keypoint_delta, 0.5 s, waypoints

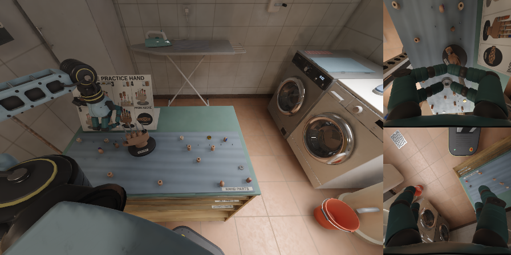R 347 176 54, 0 100 0, -88 0 48, 112, tips 19 -66 131, 19 66 131, -19 66 131, -19 -66 131. L -314 419 376, 1 100 0, 12 0 99, 0, tips 19 6 108, 19 -6 108, -19 -13 108, -19 13 109. Base. Head 29 49. Camera 632, 0 75 66, 100 0 0

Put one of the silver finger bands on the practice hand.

R500500500 L477577508496499501500499500t500497498i500505496m500505497r500495497 B500500499
